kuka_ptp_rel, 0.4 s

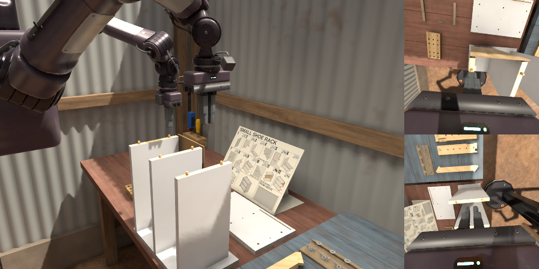R joints 150 46 -137 110 -79 35 -131, 449 -274 512, 1 0 -100, -100 -3 -1, 7. L joints 120 14 -121 89 -67 29 -15, 517 58 408, 0 0 -100, 2 -100 0, 0. Torso joints 871. Base. Camera 21 -875 711, 54 78 -31, 82 -57 1

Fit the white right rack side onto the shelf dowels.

R: PTP_REL {A1 -0.62, A2 -0.64, A3 0.02, A4 -0.78, A5 0.28, A6 0.13, A7 -0.12}
R: GRIP(8.7)
L: PTP_REL {A1 -0.28, A2 -0.23, A3 -0.33, A4 -0.83, A5 0.12, A6 0.27, A7 -0.56}
L: GRIP(0.2)
SET_base({forward 11.9, left 3.6, turn_left -0.02})
